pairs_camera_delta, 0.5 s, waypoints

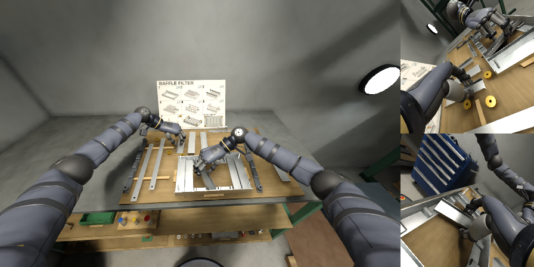R 18 169 590, -32 79 52, -86 -1 -52, 46, tips 15 16 124, 24 77 126, 6 77 126, -10 40 66, -22 39 60. L -116 51 702, 19 74 65, -98 18 9, 12, tips 15 -34 125, 24 -60 126, 6 -61 125, -10 -40 66, -22 -39 60. Base. Camera 1400, 0 -76 -65

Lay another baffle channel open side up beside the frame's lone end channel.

R: position x=+0 y=+0 z=+0 grip=-26 thumb thumb_x=+0 thumb_y=+7 thumb_z=+1 index index_x=+0 index_y=-12 index_z=+0 middle middle_x=+0 middle_y=-11 middle_z=+0 ring ring_x=+0 ring_y=+0 ring_z=+0 little little_x=+0 little_y=+0 little_z=+0 | L: position x=+8 y=-2 z=+5 rotation rx=-0.1 ry=-3.5 rz=+8.5 grip=+30 thumb thumb_x=+0 thumb_y=+15 thumb_z=+0 index index_x=+0 index_y=-15 index_z=+0 middle middle_x=+0 middle_y=-15 middle_z=+0 ring ring_x=+0 ring_y=+0 ring_z=-1 little little_x=+0 little_y=+0 little_z=+0 | base forward=+0 left=+0 turn_left=+0.0
